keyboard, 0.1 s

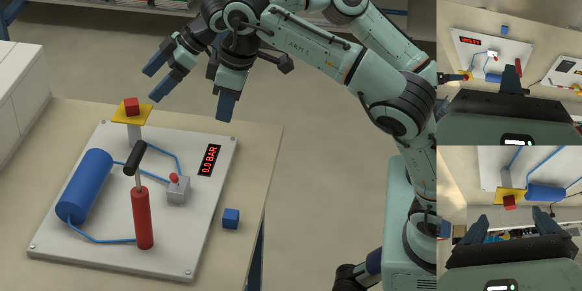R -166 953 1388, -69 71 -15, 21 0 -98, 94. L -1 815 1083, -17 98 4, -22 0 -98, 0. Camera 1144, -1 64 77, 100 1 0

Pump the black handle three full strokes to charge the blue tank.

R> d19 r3 w5 L> a21 f1 s5 i1 j3
